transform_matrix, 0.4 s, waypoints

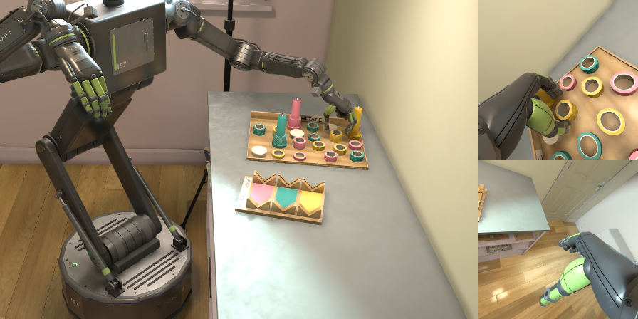R 375 -360 412, 0 0 -100, 100 0 0, 96, tips 15 -12 123, 21 106 124, 4 106 125, -13 107 122, -28 104 102. L 549 507 54, 1 0 -100, -87 -50 -1, 52, tips 15 -13 124, 24 -80 125, 7 -81 125, -10 -40 66, -21 -39 59. Base. Camera 1393 -1064 1081, -52 65 -56, 75 65 5
right matrix: 0.000 1.000 -0.002 0.375 1.000 0.000 0.001 -0.360 0.001 -0.002 -1.000 0.412; gripper: 0.096; thumb: 0.015 -0.012 0.123; index: 0.021 0.106 0.124; middle: 0.004 0.106 0.125; ring: -0.013 0.107 0.122; little: -0.028 0.104 0.102
left matrix: 0.501 -0.866 0.009 0.549 -0.866 -0.501 -0.003 0.507 0.007 -0.007 -1.000 0.054; gripper: 0.052; thumb: 0.015 -0.013 0.124; index: 0.024 -0.080 0.125; middle: 0.007 -0.081 0.125; ring: -0.010 -0.040 0.066; little: -0.021 -0.039 0.059
base: 0.000 0.000 0.000

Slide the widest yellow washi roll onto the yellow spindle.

right matrix: 0.000 1.000 -0.001 0.375 1.000 0.000 0.001 -0.360 0.001 -0.001 -1.000 0.412
left matrix: 0.501 -0.866 0.009 0.549 -0.866 -0.501 -0.001 0.507 0.006 -0.007 -1.000 0.037; gripper: 0.040; thumb: 0.015 -0.021 0.124; index: 0.024 -0.074 0.125; middle: 0.006 -0.074 0.125
